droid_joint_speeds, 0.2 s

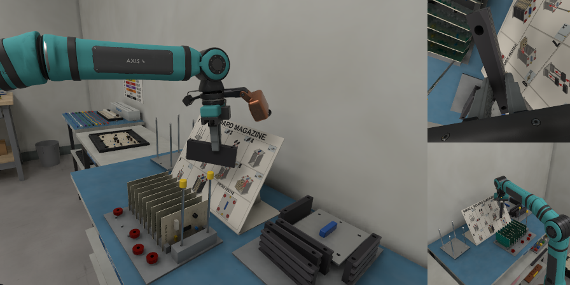R joints 25 2 88 -5 84 38, 635 -292 231, 5 -12 -99, 89 45 -1, 20. Base. Camera 120 -718 463, 72 61 -32, 66 -75 4

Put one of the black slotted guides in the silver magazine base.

[-0.38, -0.02, -0.12, 0.07, 0.10, -0.25, 0.91, 0.000, 0.000, 0.00]
